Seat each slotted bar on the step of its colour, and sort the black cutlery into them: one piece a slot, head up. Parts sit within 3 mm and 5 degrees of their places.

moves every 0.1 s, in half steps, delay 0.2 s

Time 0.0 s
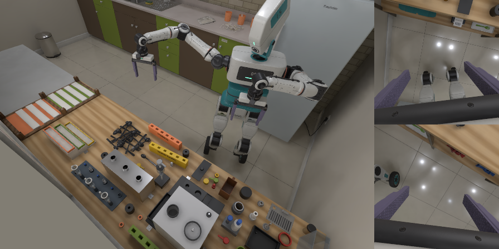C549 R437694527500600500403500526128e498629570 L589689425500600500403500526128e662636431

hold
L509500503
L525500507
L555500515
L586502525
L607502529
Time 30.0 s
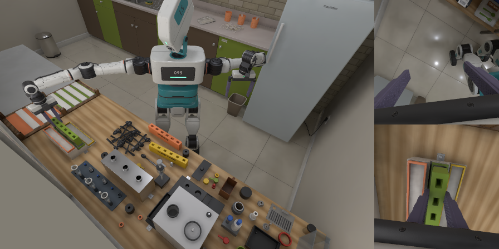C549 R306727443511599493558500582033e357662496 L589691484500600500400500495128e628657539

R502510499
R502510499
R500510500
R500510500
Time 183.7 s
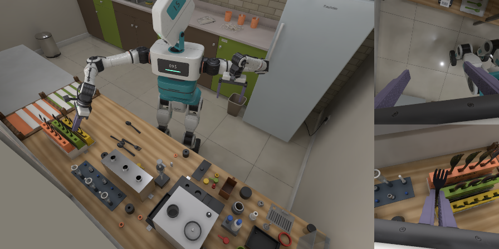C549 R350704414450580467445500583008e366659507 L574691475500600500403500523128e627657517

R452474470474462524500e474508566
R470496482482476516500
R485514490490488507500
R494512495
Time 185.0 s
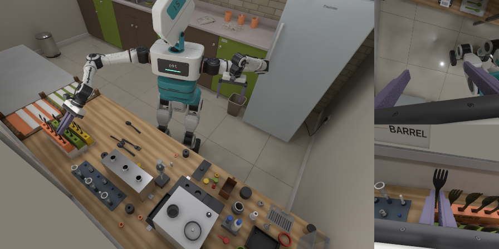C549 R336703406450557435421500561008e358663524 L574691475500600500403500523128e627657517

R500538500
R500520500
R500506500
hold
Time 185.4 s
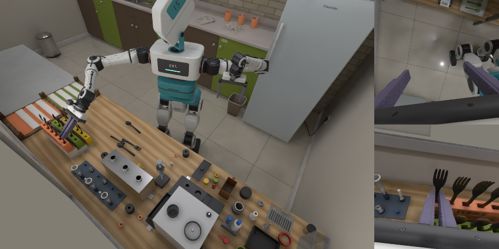C549 R336713406450557435421500561008e359667524 L574691475500600500403500523128e627657517

hold
R500500500500500500510
R500500500500500500507
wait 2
R504494505
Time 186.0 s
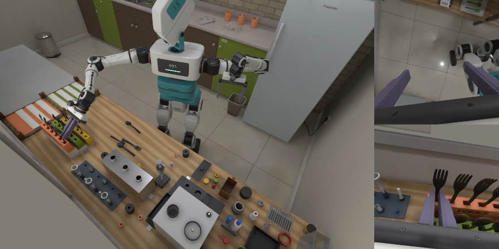C549 R336714406450557435421500561018e359667524 L574691475500600500403500523128e627657517

R511484517
R523476529502500499500
R535472535503496497500
R549484533510484493505e491480532
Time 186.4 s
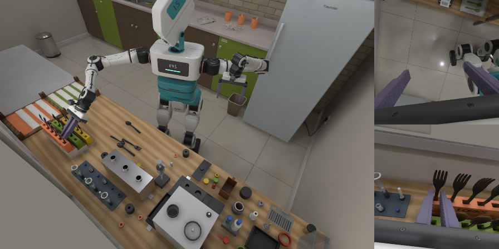C549 R337712407450557435421500561015e358666525 L574691475500600500403500523128e627657517

R566506526523468487500e493478525
R580524516534456482500
R587536514541448482500
R591538511544444485500
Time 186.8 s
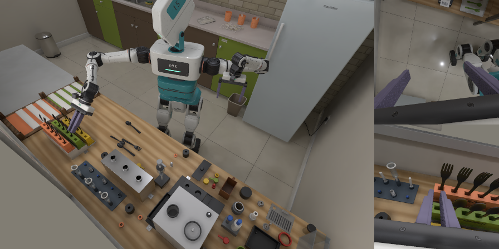C549 R348709415461566435414499550015e356663531 L574691475500600500403500523128e627657517

R591538513545444489500
R593538512546442495500
R593538512548442500500
R593538512547444505500e546490403
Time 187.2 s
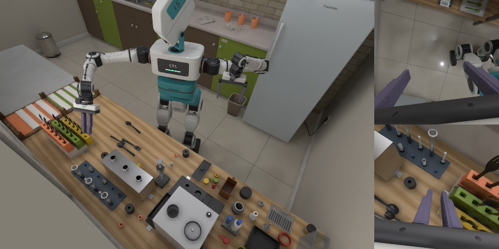C549 R368717418493587451401499512020e358661524 L574691475500600500403500523128e627657517

R593538512545444510500e558490400 Le500500500
R591538513544444516500e571494400
R589538513542444521500
R591538513538444524500
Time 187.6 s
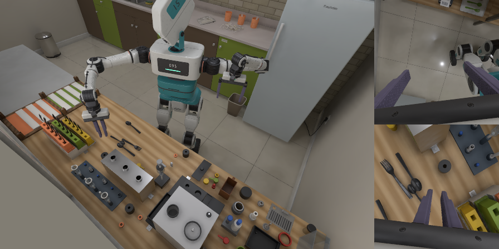C549 R388726421504599485405499468020e368659504 L574691475500600500403500523128e627656518

R592540515538446529500
R585540513532448530500
R574544510525454528500
R554544507517466522500
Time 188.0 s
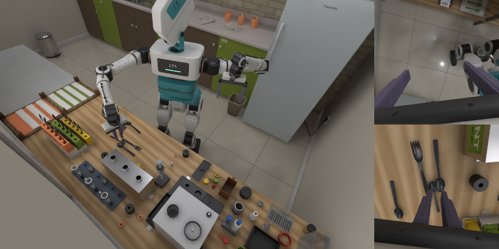C549 R408734424486598514428499431020e389661483 L574691475500600500403500523128e627657517

R530538504508482512500
R511528501502494506500
hold
hold
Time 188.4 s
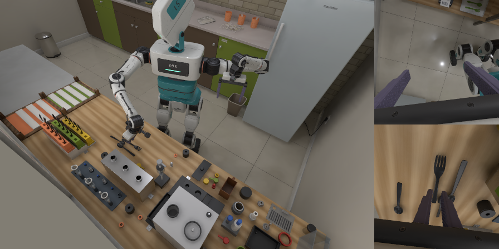C549 R421743426465591521448500414020e406666475 L574691475500600500403500523128e627657517

hold
R500514500499500498500
R500530500e504510499
R501536502e504510501
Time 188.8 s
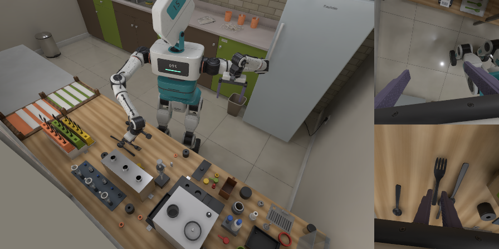C549 R421745425464591521449499414020e407667474 L574691475500600500403500523128e627657517

R502530499499500498480
R500518500
hold
R500500500
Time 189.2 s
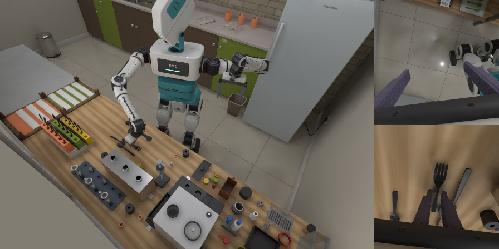C549 R421751426465591521449500414020e408669474 L574691475500600500403500523128e627657517

hold
hold
R500498500
R500484500
R496466501
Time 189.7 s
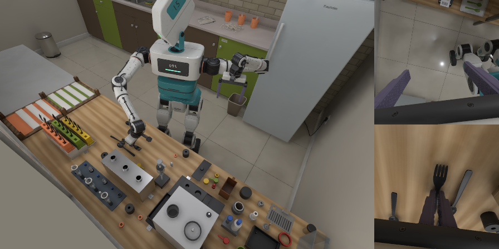C549 R421752426466592521449500414008e408670474 L574691475500600500403500523128e627657517

R482444509496508493500
R461428518492518486500
R439426526485528477500
R425430535480534475500e373462587
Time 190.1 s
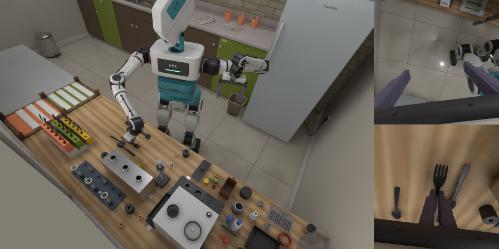C549 R419745426468593520447500415008e403666476 L574691475500600500403500523128e627657517

R416432539478538473500e380466602
R416434539476538474500
R415434537472540477500
R413434538471540479500
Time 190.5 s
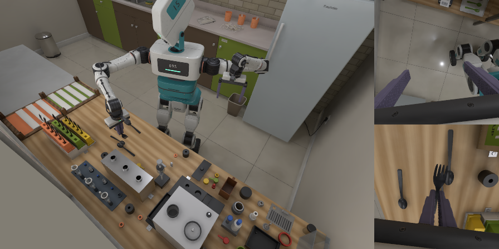C549 R404729433489599510428499431008e377658493 L574691475500600500403500523128e627657517

R408436535470538482500
R405438530466538483500
R401438525464540485500
R397438520464540490500
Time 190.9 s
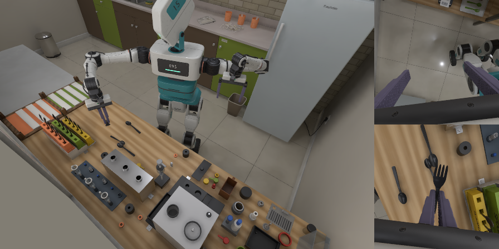C549 R384715441505599488411499455008e359656521 L574691475500600500403500523128e627657517

R394442515462540492500
R391444513463540494500
R388448508464540498500
R388450504463540502500
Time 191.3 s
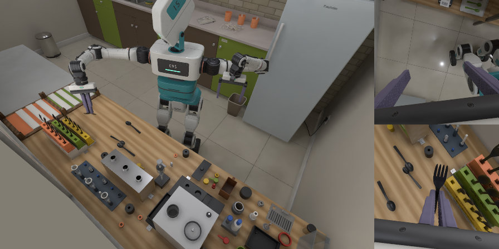C549 R362701446506591458401500484008e355658547 L574691475500600500403500523128e627657517

R387452498464538504500
R386454496464538506500
R386454494465538510500
R386454494464538513500
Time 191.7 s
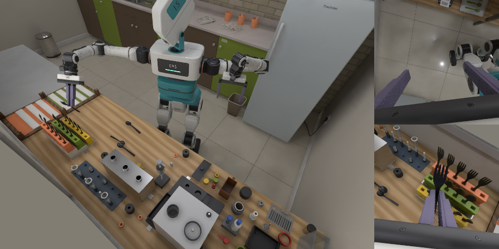C549 R337690446491576435401500514008e356660561 L574691475500600500403500523128e627657517

R388456493467538514500
R391464492469536515500
R409486487475528516500
R428514484483522511500
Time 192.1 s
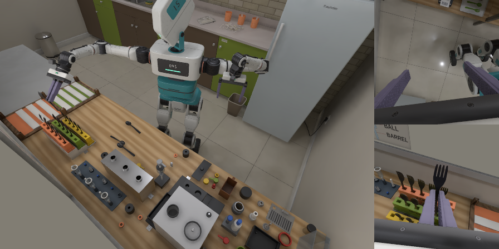C549 R311680445465555424409500542008e357660566 L574691475500600500403500523128e627657517

R453542483490514507500
R473562481495506504500
R484572482
R487572483
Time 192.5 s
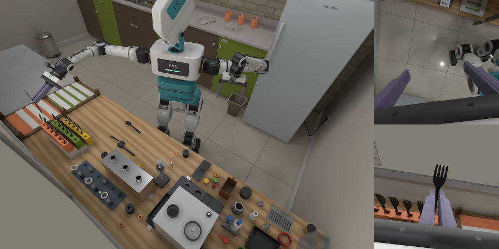C549 R295681442448541425418500557008e356661563 L574691475500600500403500523128e627657517

R492558486
R495542489
R496522495
hold
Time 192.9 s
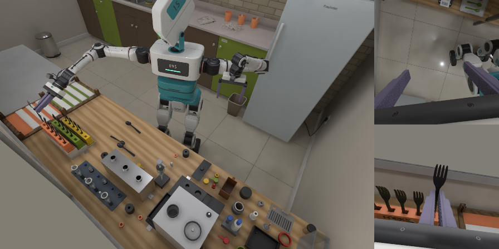C549 R292696438448540425418500557008e355662559 L574691475500600500403500523128e627657517

R501502502
hold
hold
R500506500501502502500
R500514500501504502500
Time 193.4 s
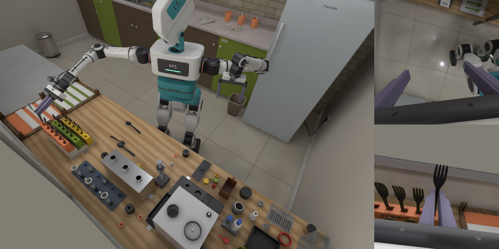C549 R292699438448540425418500557008e355662558 L574691475500600500403500523128e627657517

R500522500
R500530500
R500542500
R499548498
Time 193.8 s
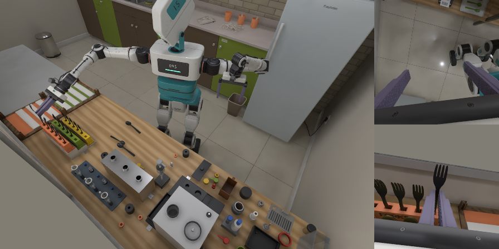C549 R292702438446540426419499559008e355663557 L574691475500600500403500523128e627657517

R499544498
R500536500
R501520502
R500506500
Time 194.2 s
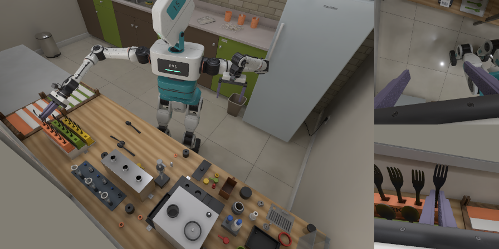C549 R291711437446540426419499559008e355664555 L574691475500600500403500523128e627657517

hold
hold
hold
hold
